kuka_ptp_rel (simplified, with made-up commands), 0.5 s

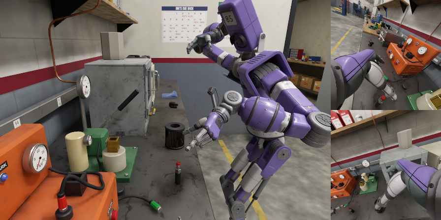R joints 138 46 -52 142 89 -94 137, 316 -26 1350, 27 71 -65, 95 -32 4, 96, tips 15 -12 123, 21 106 124, 4 106 125, -13 107 122. L joints -14 59 35 136 12 -78 134, 420 480 1076, 82 0 -57, 0 -100 0, 72, tips 15 12 123, 15 -106 124, 6 -43 74, -10 -40 66. Torso joints 474. Camera 491 1111 1388, 0 -95 -31, -100 0 0

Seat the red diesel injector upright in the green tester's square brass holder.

L: PTP_REL {A1 -0.99, A2 -2.73, A3 -2.69, A4 0.43, A5 -4.08, A6 1.70, A7 0.78}
L: GRIP(57.0)
L: SET_thumb({thumb_x 0.2, thumb_y -11.6, thumb_z 2.2})
L: SET_index({index_x -0.2, index_y 11.8, index_z 2.3})
L: SET_ring({ring_x 0.0, ring_y -1.3, ring_z -0.3})
